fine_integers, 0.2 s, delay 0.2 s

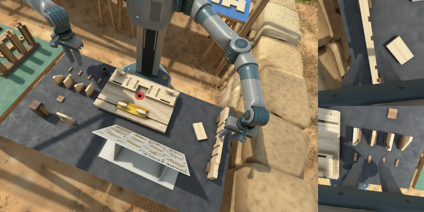R 544 -300 999, 0 0 -100, -17 -99 0, 38. L 754 556 932, 0 0 -100, -17 -99 0, 40. Base. Camera 1116 159 1748, -49 3 -87, -18 98 13
54378,-30034,99932,31275,-2682,-74,3822,75385,55581,93223,31300,-2676,-60,4018,0,0,0

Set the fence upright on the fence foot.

54379,-30046,99932,31274,-2688,-72,3822,75108,55510,92013,31290,-2677,0,4018,-3,-3,-3
